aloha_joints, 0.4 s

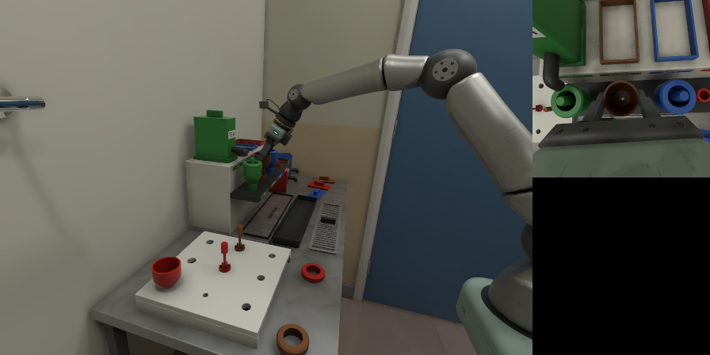R joints 33 35 14 71 6 48 -29, 700 -246 235, 50 2 -87, 4 -100 0, 56. Torso joints 407. Base. Camera 438 548 437, 28 -91 -31, -95 -31 3
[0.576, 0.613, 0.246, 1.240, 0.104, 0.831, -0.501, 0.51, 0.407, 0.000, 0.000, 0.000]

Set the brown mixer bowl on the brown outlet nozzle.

[0.578, 0.618, 0.248, 1.254, 0.105, 0.813, -0.507, 0.42, 0.407, 0.000, 0.000, 0.000]
